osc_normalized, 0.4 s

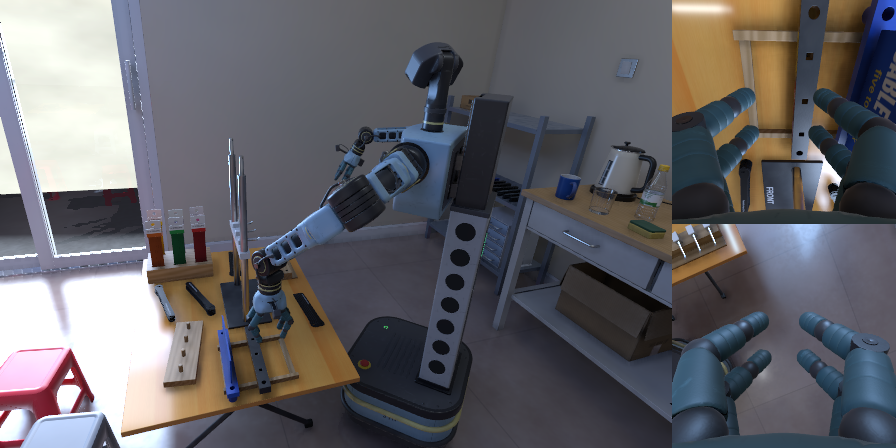R 499 -373 761, 40 17 -90, 39 -92 0, 24, tips 19 -20 131, 19 20 131, -19 20 131, -19 -20 131. L 301 489 588, 0 0 -100, 70 72 0, 46, tips 19 31 132, 19 -31 131, -19 -31 131, -19 31 131. Base. Camera -193 1225 1303, 37 -84 -40, -90 -43 6

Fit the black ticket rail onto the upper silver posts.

[0.000, 0.000, 0.000, 0.000, 0.000, 0.000, 0.57, 0.000, 0.000, 0.000, 0.000, 0.000, 0.000, 0.000, 0.000, 0.000, 0.000, 0.000, 0.000, 0.128, 0.003, -0.127, 0.000, 0.000, 0.000, 0.17, 0.000, 0.000, 0.000, 0.000, 0.000, 0.000, 0.000, 0.000, 0.000, 0.000, 0.000, 0.000, 0.000, 0.000, 0.000]
